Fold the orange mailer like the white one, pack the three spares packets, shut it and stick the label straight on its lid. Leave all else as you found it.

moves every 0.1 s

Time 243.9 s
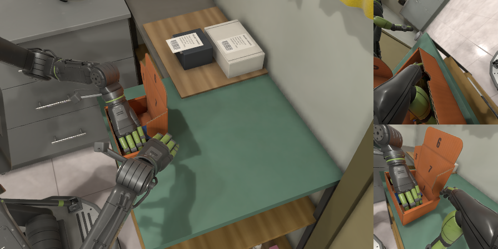C550 R468715399477592531557487581096t515470613i521623613m504624614r488623610l471620589e430695301 L448740433513599504463501593096t513531612i521378613m504377613r488376611l471381590e374712491

R498505514505523517500
R498505514505523517500
R498504514505523517500
R497505514506523517500
R497505513505522516500
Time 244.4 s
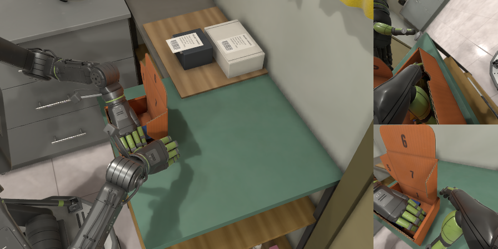C550 R466717407468578553588504548096t515470613i521623613m504624614r488623610l471620589e424705307 L448740433513599504463501593096t513531612i521378613m504377613r488376611l471381590e374712491

R499503508503514510500
hold
hold
hold
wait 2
R502501501
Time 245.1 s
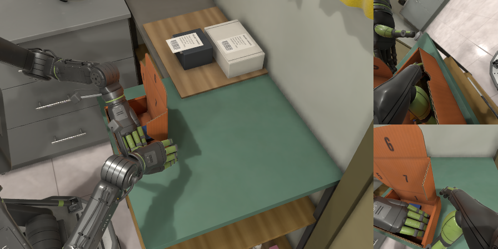C550 R466718409468574559592510537096t515470613i521623613m504624614r488623610l471620589e422708310 L448740433513599504463501593096t513531612i520378613m504377613r488376611l471381590e374712491

R503502501
hold
hold
R498508507t500498499i500502498m500502498r500503498l499501498
R495516513t500497497i500504497m500504497r500505497l499503497
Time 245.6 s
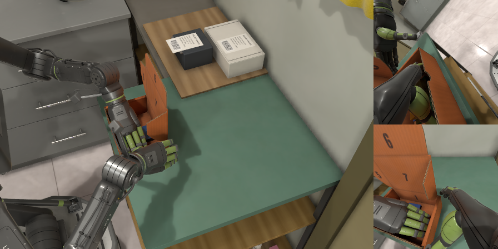C550 R465721411468574559592510537096t515469612i521624612m504625613r488625609l471620589e422709311 L448740433513599504463501593096t513531612i520378613m504377613r488376611l471381590e374712491

R494517514m500503497
R495513511t500498497
R496512509
R496510508
R497507505i499497501
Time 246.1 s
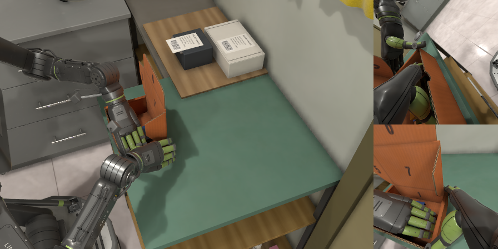C550 R463726416469574559592509537096t515466608i522630608m504628611r488628607l470622587e419713315 L448740433513599504463501593096t513531612i520378613m504377613r488376611l471381590e374712491

R498505503
Ri499496502
Ri499496503
Rt500503502i500499501r500495504l501497504
R498507502t500506504i500498502m500498501
R498509502
R499510502i499496502r500499501
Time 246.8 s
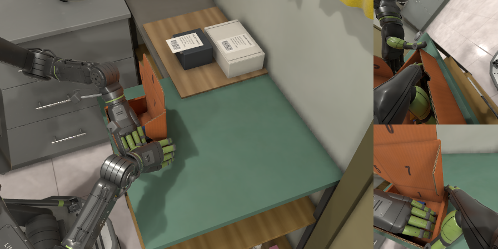C550 R463727416469574560592509537096t517466608i522630607m504627611r488625610l471619590e419713315 L448740433513599504463501593096t513531612i520378613m504377613r488376611l471381590e374712491

R499511503t498505503r500498501
Rt498505503i499497502
hold
hold
R498511502 L499489502
Rt497505503 L496476502
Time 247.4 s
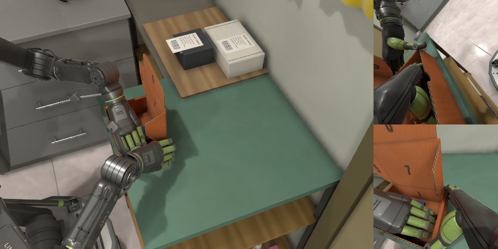C550 R463727416468574559592509538096t519465608i523629607m504627611r488624610l471619590e419713315 L447738434511599505463500593096t513528614i521379614m504378614r488376611l471381590e375712491

R498511502 L494464500
L491459498t501504497i500498499m500498500
L490458497
L494474498
R497511502
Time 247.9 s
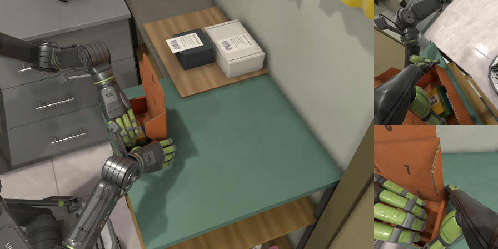C550 R463727416468574559592510538096t519464608i523629607m504627611r488624610l471619590e419713315 L444720432512599505463500593096t515529613i521378613m504376615r488376611l471381590e381707494

Rt496505503
L500500501
L499493501
L497485500
L498486500
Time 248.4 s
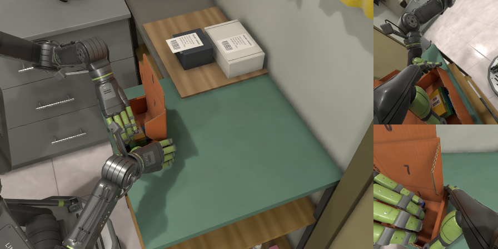C550 R463727416468574559592510538096t519464608i523629607m504627611r488624610l471619590e419713315 L443716432511599504463500593096t515529613i521378613m504376614r488376611l471381590e382706494

hold
L500499501
hold
Li500502502m500503502r500503502l501503503
L494499517t500493505i500512508m500513508r500512509l501512510
L485498540t500490506i500513508m500513508r500512508
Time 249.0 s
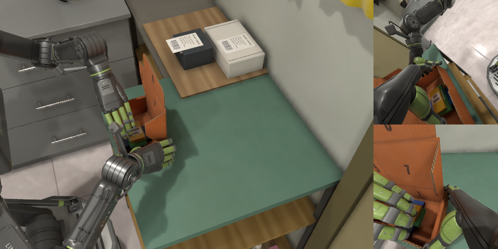C550 R463728416468574559592510538096t520464608i523629607m504627611r488624610l471619590e419713315 L441714437511599505463500593096t515526615i521384618m504384620r488383616l472388597e381705496

L479498553t500491506i500513508m500512508r500513508l500511508
L478497555t500494503i500511505m500512504r500514504l500510506
L478497554t500496502i500512503m500512502r500513502l500509506e457487527
L478498554t500493504i500513502m500512501r500513500e456485523
L482498553497498499500t500490504i500511500m500512500r500512500l500504502e455484519
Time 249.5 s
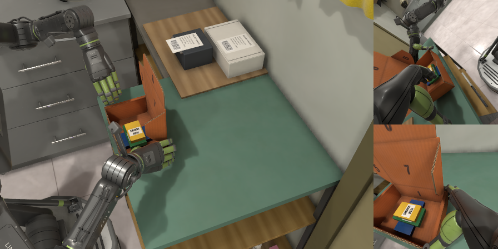C550 R463728416468574559592510538096t520464608i523629607m504627611r488624610l471619590e419713315 L429713466512599504463501593096t515514622i521405626m504403626r488404621l472403606e358698512

L488497552493496497500t500489504i500510500m500512500r500512500l500511504
R497512502 L498498541487494495500t500490502i500510500m500512500r500512500l500512503
L509499528481491492500t500486501i500511500m500512500r500512500l500513501
L516500519478489491500t500489500i500510500m500512500r500512500l499507499
L519500515478489490500t500491500i500511500m500512500r500512500l499504498
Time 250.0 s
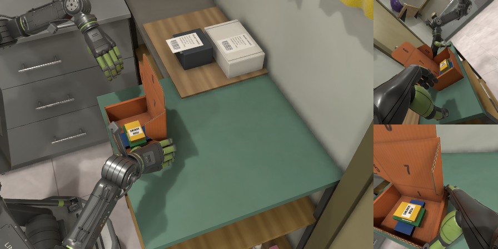C550 R463728416468574559592510538096t520464608i523629607m504627611r488624610l471619590e419713315 L432711483527593475452535580058t515495625i521421626m504423625r488424622l473421609e341697513

L521500514478489490500t500491500i500512500m500512500r500512500l499508499
L523501514478489490500t500490500i500513500m500512500r500511500l500512500
L531502515481491491500t500490500i500507500m500506500r500505500l500511500
L542502516486493494500t500489500i500506500m500505500r500503500l500505500
L546501508493496497500t500488500m500502500l500503500
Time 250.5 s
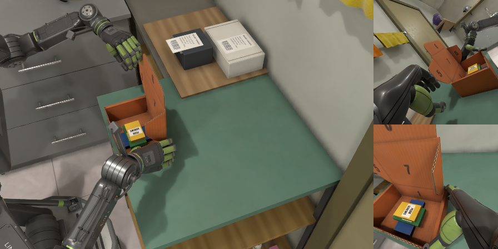C550 R463728416468574559592510538096t520464608i523630607m504627611r488624610l471619590e419713315 L450711489546575452448567554030t515481625i521436626m504436626r488436622l472433609e348708503

L542501496498499499500t500487500l500501500
L531500485t500493498i500504498m500502499
L520500477t500498500i500500499m500500499
L510500481t500498500i500499500
Lm500499501
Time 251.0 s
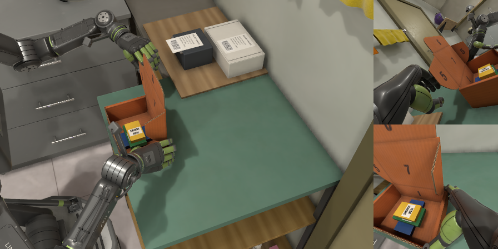C550 R463728416468574559592510538096t520464608i523630607m504627611r488624610l471619590e419713315 L462711481546574452449567554019t515471625i521438625m504437625r488436622l472434609e361710500

Lm500500501
L500500501
hold
L493500497
L482500492
R497511502 L476500488500499500500
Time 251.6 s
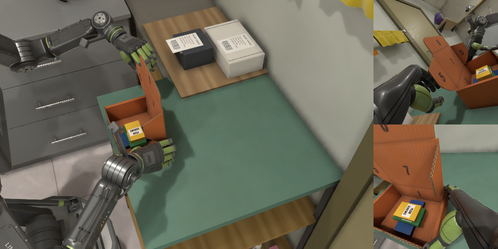C550 R463728416468574559592510538096t520464608i523630607m504626611r488624610l471619590e419713315 L458711479546574452449567554017t515470625i521437625m504437626r488436622l472434609e356710500

L476501485500498500500
L480501481500497501500
L485500476501496502500i501499500
R498511502 L491497473503496503500
L497494471504496505500
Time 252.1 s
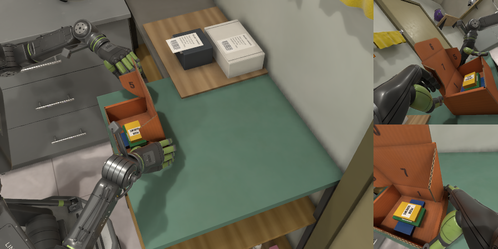C550 R463728416468574559592510538096t520464608i523629607m504626611r488624610l471619590e419713315 L448711469548577457443564552017t515470625i521439625m504437626r488436622l472434609e343713497

L503493471504496505500i501497501
L508493471504497505500
L512495472503497505500
L514499473504497505500i499501500m500497501
L518502477504497505500
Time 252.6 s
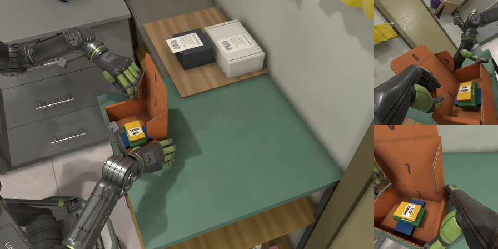C550 R463728416468574559592510538096t520464608i523630607m504626611r488624610l471619590e419713315 L451709453542584466434554552018t515470625i521436626m504438626r488438621l472434609e350713497

L522505482504497506500m500499500
L520505489503497505500
L513503496502499503500
L504503503502504502500
L497503507502510502500l498497501
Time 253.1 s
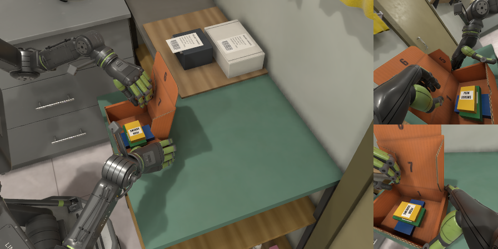C550 R463728416468574559592510538096t520464608i523630607m504627611r488624610l471619590e419713315 L458711448537589472430546554018t515470625i521437626m504437626r488437622l474437609e361714494

L491505512504517503500l498497501
L486505516505524503500e507483520
L483505519505528504500l497498500e511483518
L482504519505529504500
L483506517505527504500l498500500
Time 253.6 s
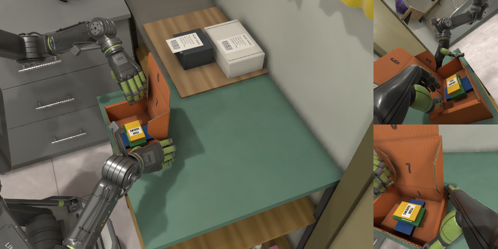C550 R463728416468574559592510538096t520464608i523630607m504627611r488624610l471619590e419713315 L450713455519593468457537583018t515470625i521437626m504437626r488437622l472433609e366705504

L486509515505524504500
L491514510503517503500l499501500
L496519505
L499522501
L500522501l500501500
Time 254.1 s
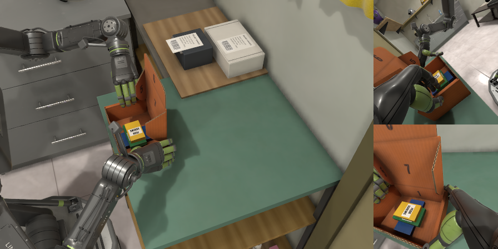C550 R463728416468574559592510538096t520464608i523630607m504627611r488624610l471619590e419713315 L445722459508595470477531592018t515470625i521437626m504437626r488437622l472434609e369703505

L501516501
hold
hold
Rt495506504 Lt500497500i500503500m500503500r500502500l500503500
Rt495507504 Lt500494500i500506500m500506500r500505500l500506500
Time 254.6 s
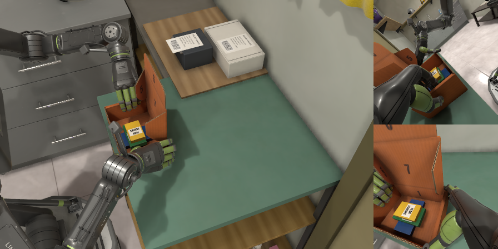C550 R463728416468574559592510538096t520464608i523630607m504627611r488624610l471619590e419713315 L445726460508595470477531592017t515469625i521438626m504437626r488437622l472436609e368705504

Ll500506500
Lt500500499i500506500m500506500r500505500l500506500
Li500506500m500506500r500505500l500506500
Li500501499m500506499r500505500l500505500
Lt500495499i500504498m500501499r500508500l499505500
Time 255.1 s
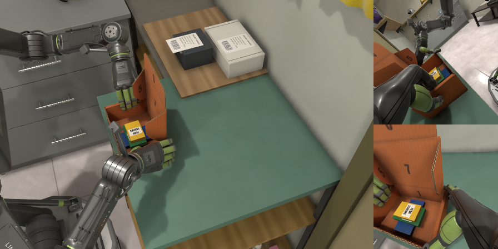C550 R463728416468574559592510538096t520464607i523630607m504627611r488624610l471619590e419713315 L445726459508595470477531592009t515469624i521445626m504446626r488445622l473446609e368705504

Lt501481495i500509496m500502498r500506500l499502500
Lt503470489i499516494m500505497
Lt504466484i499519492m500508496r501506497l501502499
Lr501507497
R498506501 L501500500500500500500t504467485i501520492m501508496
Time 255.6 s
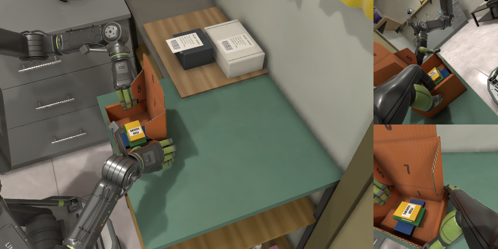C550 R463728416468574559592510538096t520464607i523630607m504627611r488624610l471619590e419713315 L445726459507595470477531592004t515465624i516446625m503447625r487449622l472447610e368705504

R498498501 Li503519492r501507497
R500491498
R503484493t498505503
R508478487t499505503i499497502
R511475483500500499500t499504503i500498502m501498501r500499501
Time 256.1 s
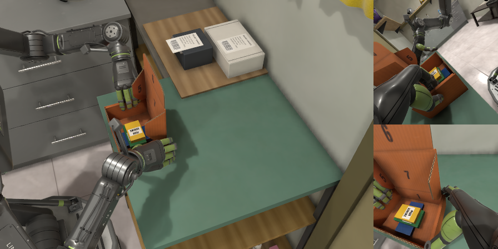C550 R465722413467574559592511537096t516471611i521626609m504626611r488623611l471619590e421710313 L445726460508595470478531592004t517466624i524446626m504447625r487449622l474447609e368704504

R511473483499499498500t499504503i500498502l500499501
R508478490t499496498i500498502m500498502r500497503l501498503 Lt501467485r502507497l499502499
R503490496500499499500t500502503i500489509m500490509r500488508l501490509
Rt500507505i500489508m500489508r500487508l501489509
R499499500i500487509m500488508r500486507l500489508
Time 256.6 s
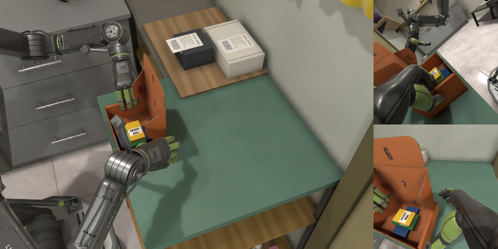C550 R468713408468575558592509539096t515475616i521617618m504617619r488613619l472610598e425706309 L445726460507595470477531592004t517466624i524446626m504447625r488449622l473447609e368704504

Rt500506504i500487507m500487506r500487503l500488508 L499499500500500500500
Rt500505503i500487506m500488504r500489501
Rt500506503i500486503m500489502r500488500
Rt500510504i500489501m500488501r500488500l500497502 Lm500506497r501507496
Rt500511504i500489500m500487501r500488500
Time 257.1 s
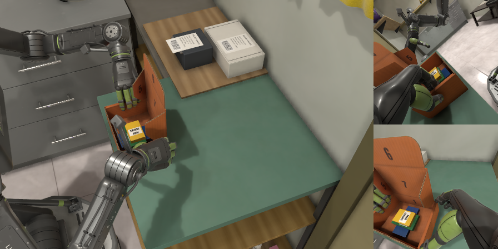C550 R468713408468575558592509539096t515486622i521596626m504598625r488593621l472598606e425706309 L445726460507595470478530593004t517466624i524446626m504447625r488450622l473447609e368704504

Rt500511502i500489499m500488500r500488500l500492503
Rt500508501i500489500m500488500r500488500l500489503 Li496520490m501506497l500501500
Rt500512500i500488500m500488500r500495500l500487502
R499497499t500512500i500494500m500489500r500495500l500491500
R501491496499499499500t500511500i500495500m500495500 L499499500i500519491
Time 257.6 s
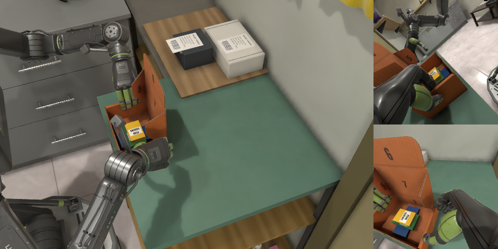C550 R468713408468575558592509539059t515504625i521579625m504578626r488579622l473580610e425706309 L445726460507595470478530593004t516465624i519446626m504447625r488449622l473447610e368704504

R504483494499499498500t500511500i500496500m500497500l499500499 L499499499499499500500
R507473495498497496500t500511500l499499500
R510466496497496495500t501512499i500493499m500495499 L499499500
R510463496496496495500t500501500i500499500m500499500l500499500
R509463497496495495500t500501500i500501500m500501500
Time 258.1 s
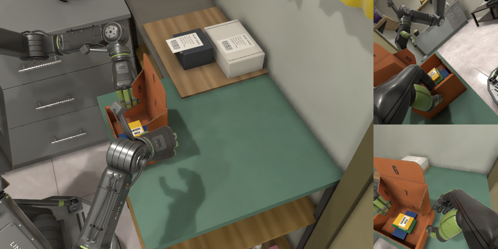C550 R473699405471580553590505543038t515519624i521573625m504573625r488576622l472578610e435699310 L445726459507595470477531592004t515465624i516446625m504447625r488449622l472447609e368705504

R509463499496495495500t500499500 L499500500503499500500
R509463503496495495500 L499500500506499501500
R509464509496495496500 L500500500506500502500
R508466515495494497500 L500500500506500502500
R507468521494494498500 L499500500506499501500
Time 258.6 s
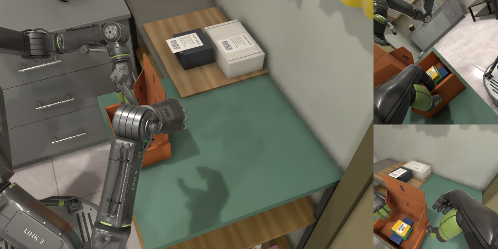C550 R478679408472586543585502552042t515519624i521575625m504576625r488576622l472578609e451687319 L445726459505598478477522595004t515465624i516446625m504447625r488449622l473448609e370703505

R505471526494495499500 L499500501506499501500
R505473528495495499500 L500501501506500502500
R504474529495495500500 L500501500507500502500t502468485i503520491l499501500
R503478532495495500500 L499501500507500502500
R503484535496496500500 L499501501506500502500
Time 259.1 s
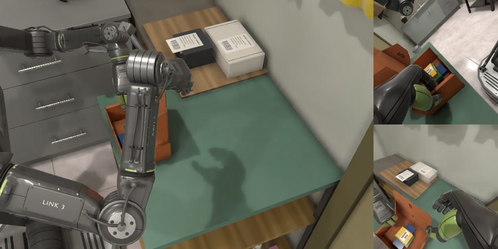C550 R481665423469590530580508560042t515519624i521575625m504576625r488576622l472578609e463674340 L445726459503599490476511597004t515465624i520446626m504447625r488450622l473449609e372701505

R501491536497497501500 Lt501468485i500519492m500505498r501507496l499501500
R499497537498497501500
R498502538499497501500
R498504538499498502500 Li502520491
R498505538499498502500
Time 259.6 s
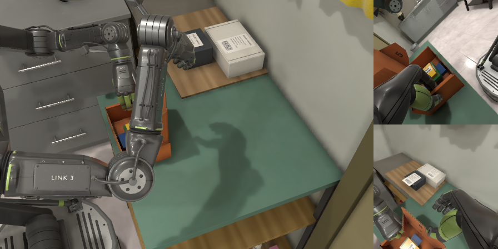C550 R482664443464590524576513564042t515519624i521575625m504576625r488576622l472578609e465667359 L445726459502600492476508597004t515465624i518446626m504447625r488450621l472450609e373701505

R498505538500498502500e498489526
R498505537500498502500e498486523 Li498518492r501506497
R498504532e497488523
R498502518500500501500
hold
